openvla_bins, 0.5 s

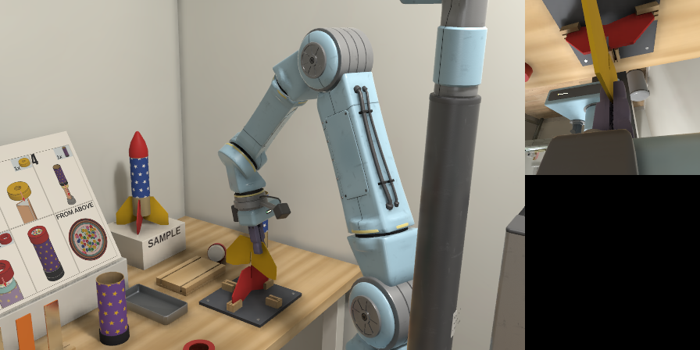R -7 150 1263, 17 97 17, 57 -24 78, 2. Camera 660, 1 -95 -30

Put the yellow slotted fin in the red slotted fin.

129 156 138 128 128 128 0
